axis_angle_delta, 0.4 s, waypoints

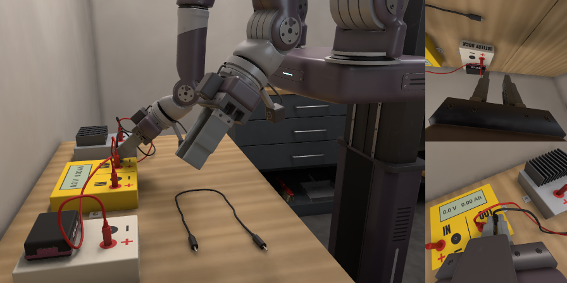R 508 -74 923, 72 -21 -66, -27 -96 2, 11. L 395 308 1038, 61 21 -76, -15 98 16, 31. Base. Camera 467 794 1215, -20 -93 -30, -98 21 0

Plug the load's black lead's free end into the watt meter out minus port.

right position: -0.1 0.0 -1.2; rotation: 0.20 0.96 0.20 0.7; gripper: 0.0
left position: 0.0 0.0 0.0; rotation: 0.07 1.00 -0.05 0.1
base: 0.0 0.0 0.0
